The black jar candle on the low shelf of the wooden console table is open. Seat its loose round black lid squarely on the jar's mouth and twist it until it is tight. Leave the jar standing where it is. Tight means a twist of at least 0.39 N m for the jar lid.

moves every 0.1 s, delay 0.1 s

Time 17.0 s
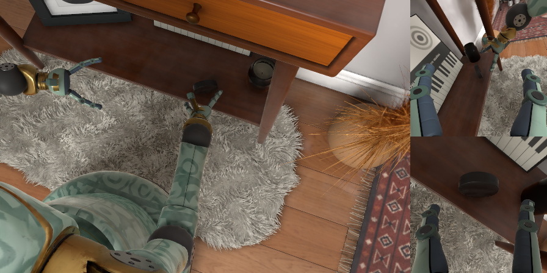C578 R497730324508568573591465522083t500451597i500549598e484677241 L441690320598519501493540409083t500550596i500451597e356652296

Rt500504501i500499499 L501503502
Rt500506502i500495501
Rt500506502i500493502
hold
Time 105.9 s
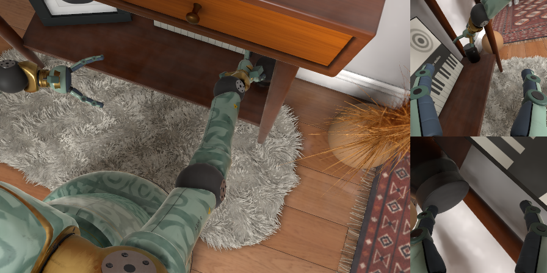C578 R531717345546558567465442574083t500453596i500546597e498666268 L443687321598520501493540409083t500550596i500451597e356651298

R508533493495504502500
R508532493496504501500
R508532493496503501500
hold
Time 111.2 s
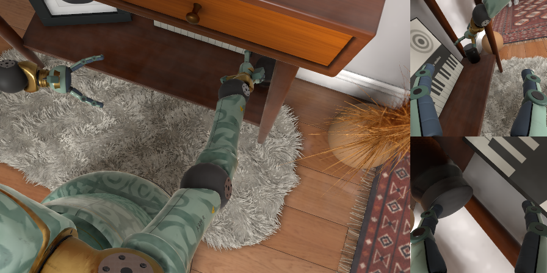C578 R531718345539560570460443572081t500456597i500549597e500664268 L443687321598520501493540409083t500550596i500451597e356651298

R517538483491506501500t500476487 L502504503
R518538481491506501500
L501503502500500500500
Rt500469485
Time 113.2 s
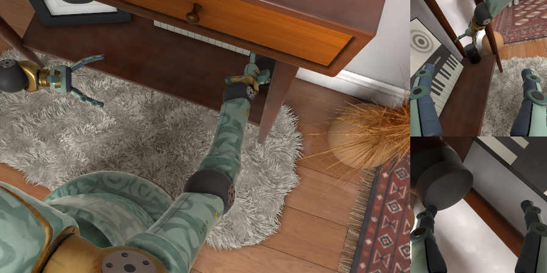C578 R534717343541558571463440571083t500452597i500548597e501666266 L443687321598520501493540409083t500550596i500451597e356650298

R507534487494503500500
R505535486
Rt500495498
R505532492t500490497
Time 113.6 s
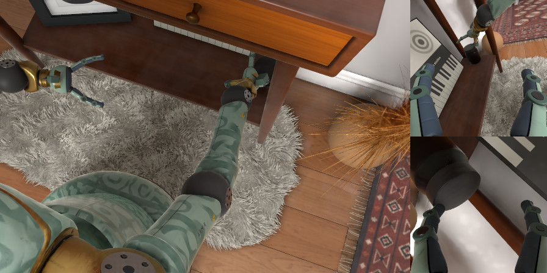C578 R534718342543558570462441572077t500459599i500548597e500666265 L443687321598520500492540409083t500550596i500451597e356650298

R505531494t500487496
Rt500485496
R504531494497503504500t500483495
R496533499499504510500t500482494
R489535503502506515500t500481493
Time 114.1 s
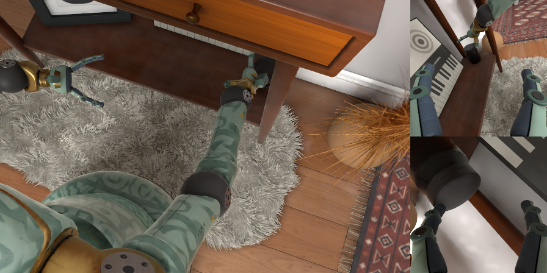C578 R533718342543558570462442572076t500460598i500548597e500666265 L443687321598520501492540409083t500550596i500451597e356650298

R513534487492504501500t500481492 L502504503
Rt500480492
Rt500477490
R509530493t500472489 L501503502
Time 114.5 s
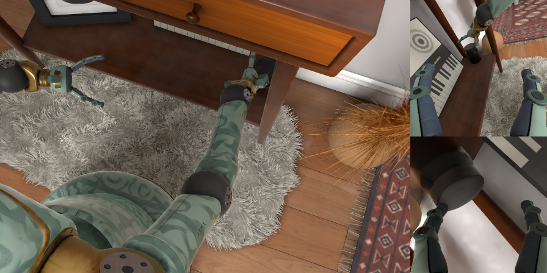C578 R534719341544560566464444575073t500464599i500548597e501666265 L443687321598520501493540409083t500550596i500451597e357651298

R509530493t500469487
Rt500469485
R507529497498507504500t500467484
R502527504501510505500t500467483
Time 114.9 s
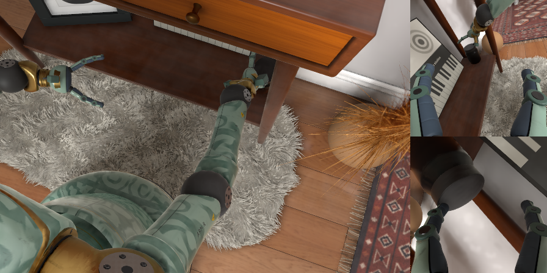C578 R534719340544560566465443575073t500463599i500548597e500666265 L443687321598520500492540409083t500550596i500451597e357650298

R503528501500508505500
hold
Rt500483489
R506535493t500488492
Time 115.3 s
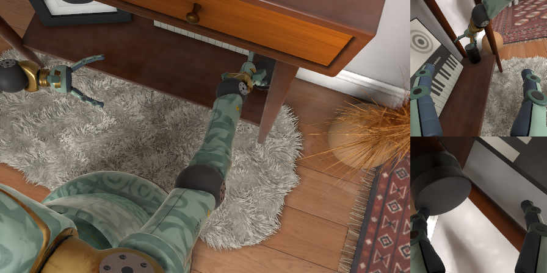C578 R533717343547559566472440575083t500444592i500548597e498666268 L443687321598520500492540409083t500550596i500451597e357650298

Rt500497498
R507530494t500510509
Rt500516512
R507530494t500521515
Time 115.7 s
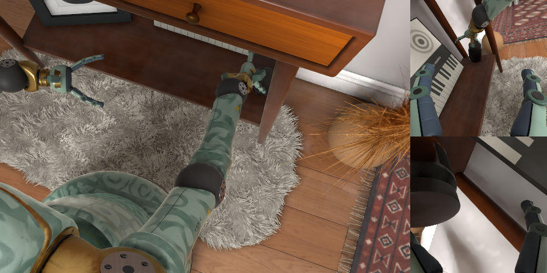C578 R533718343547560565473440575083t500428580i500548597e498666268 L443687321598520501492540409083t500550596i500451597e356650298

R507529495t500525516
R507529496499502502500t500529516
R506529497t500531514
R505529498t500529511
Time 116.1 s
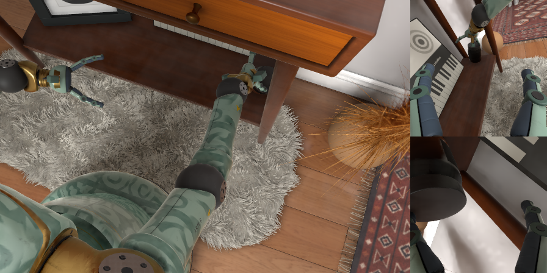C578 R533718342548561563473442577083t500436588i500548597e498665268 L443687321598520501492540409083t500550596i500451597e356650298

R506529498t500518505
R509530490t500498500
Rt500490498
R509530490t500489498
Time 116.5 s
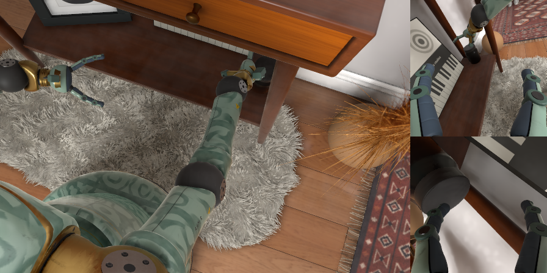C578 R533717345546558567473437573072t500465599i500548597e498666268 L443687321598520501492540409083t500550596i500451597e356650298

Rt500493498
hold
hold
R512532488492497498500
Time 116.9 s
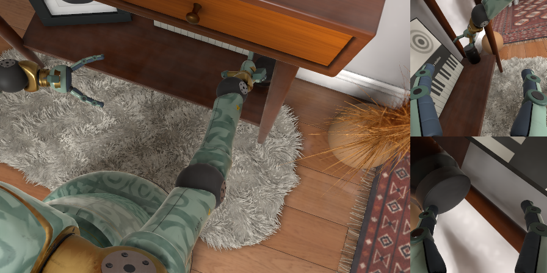C578 R533717345546558567473437573083t500453597i500548597e498666268 L443687321598520501492540409083t500550596i500451597e356650298

R514534486491493496500
R511534486492495498500
R507534486
Rt500496499
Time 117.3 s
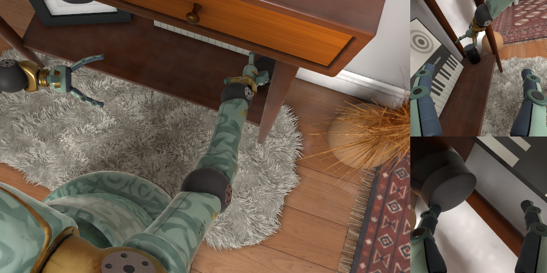C578 R533718343542558570463440571080t500457598i500548597e500666266 L443687321598520501492540409083t500550596i500451597e356650298

R507531490495503501500t500494498
Rt500491497
Rt500490497
Rt500489497
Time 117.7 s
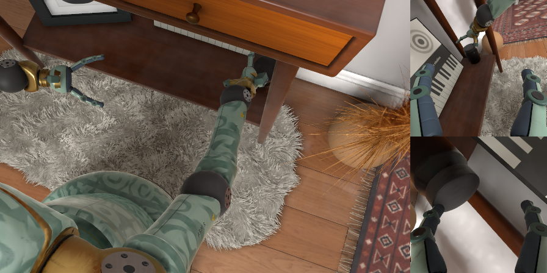C578 R533718342542558570462441571078t500459598i500548597e500666265 L443687321598520500492540409083t500550596i500451597e356650298

R504532494497503505500t500488496
R494535499500503512500t500487496
R489538501502503514500t500487495
R512533488493504501500t500484495i500499500 L502504503
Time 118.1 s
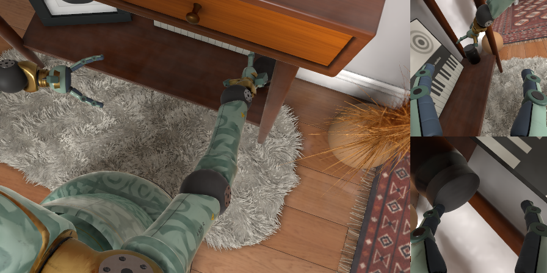C578 R533718342541558570463440572077t500460598i500548597e500666266 L443687320598520500492540409083t500550596i500451597e357650298

Rt500483494
Rt500481493
R509531491496503503500t500478492
Rt500477491 L501503502
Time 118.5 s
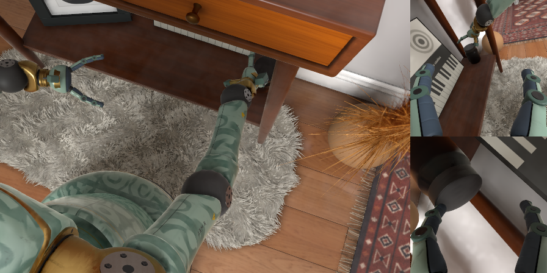C578 R533719342542559569463442573075t500461598i500546597e501666265 L443687321598520501493540409083t500550596i500451597e356650298

R509531491t500476490
R508525494t500475489
R506516499t500474488
R501507500497502502500t500478488
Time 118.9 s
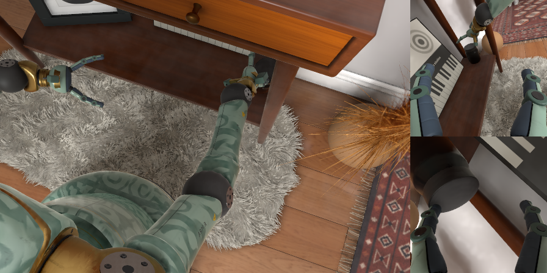C578 R533717342542560568464442573083t500449596i500546597e501666265 L443687321598520500492540409083t500550596i500451597e356650298

R496500496497501501500t500499499
R488495488496499501500t500513507
R480490483496496500500t500516508
R474485477496494500500t500512505
